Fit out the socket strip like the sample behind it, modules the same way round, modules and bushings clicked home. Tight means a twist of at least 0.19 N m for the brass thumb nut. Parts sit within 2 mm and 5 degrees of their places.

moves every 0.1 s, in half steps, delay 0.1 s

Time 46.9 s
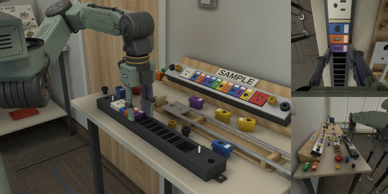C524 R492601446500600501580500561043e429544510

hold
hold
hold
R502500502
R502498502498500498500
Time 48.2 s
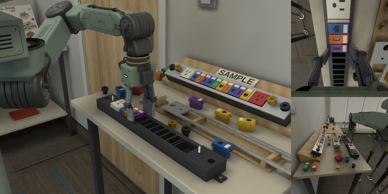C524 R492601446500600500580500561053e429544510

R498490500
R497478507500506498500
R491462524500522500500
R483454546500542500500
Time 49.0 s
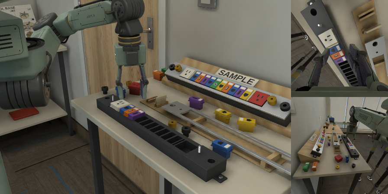C524 R486592463501600500599499511053e416554513

R459500613502602500500e438584497
R462502608502598500500e437556491
R464502602502592502500e427510485
R465504597502590502500e415468477
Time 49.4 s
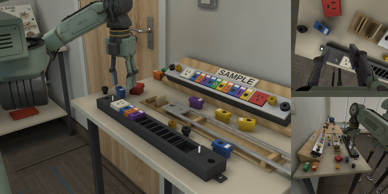C524 R477592486501600499582499443053e402571512

R468508582504576499500e425452473
R478516558502552500500e444460477
R490516531502528500500e470474486
R497510513502514500500e486486493
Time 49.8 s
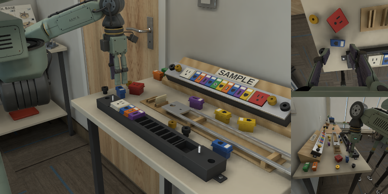C524 R472594501500600499546499411053e387563507

hold
R500500500
hold
R500504500
R500512500e495494497
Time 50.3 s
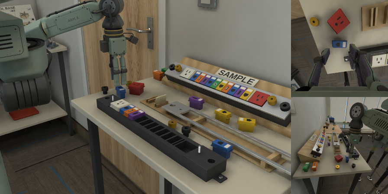C524 R471595502500600500544500410053e386563506

R500520500e486484493
R500526500e483472489
R498530500e485474489
R498526500e488478490
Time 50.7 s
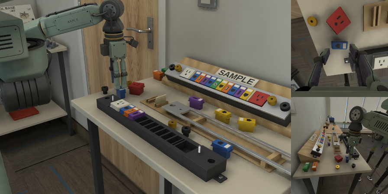C524 R471598501500600500544500410053e384560505

R500520500e491488494
R500512500
R500506500500502500480
hold
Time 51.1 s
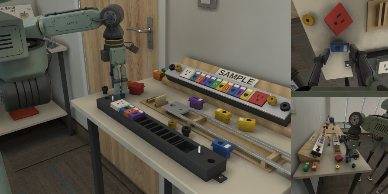C524 R471603502500600500544500410054e382557504

hold
hold
hold
hold
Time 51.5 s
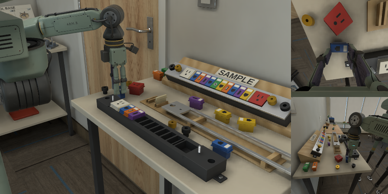C524 R471603502500600500543500410044e382557504

hold
hold
R501496496500496500500
R502486491500492500500
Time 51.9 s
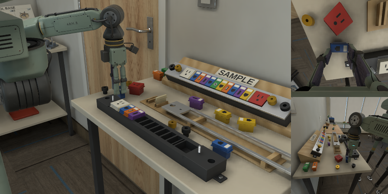C524 R471603502500600500543500410043e382557504

R510466478500480500500
R519444455500462500500e522448499
R529434426500438500500e534420495
R538438400498418500500e547402488
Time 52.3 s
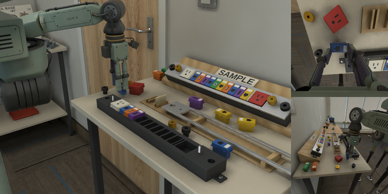C524 R473596497500600500557500418043e385551504

R545454386498406500500e555394480
R545476386498404498500e562418485
R544490388498406498500e569436489
R544498390498406498500e578448492
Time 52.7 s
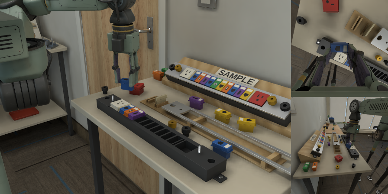C524 R483586472500600501597500475043e400528500

R544502390498408498500e589458493
R540512398498414498500e594480500
R537522404498418500500e602498509
R528528429498440500500e586514510
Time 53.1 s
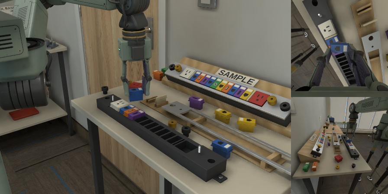C524 R491587452500600501595500532043e414522500

R519526453498460498500e562522511
R510518478500478498500e535526513
R504508491e521526514
R502504498
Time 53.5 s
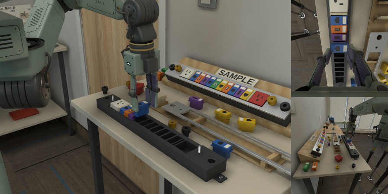C524 R495592442500600500580500561043e428525502

hold
hold
hold
R498506500e504512507
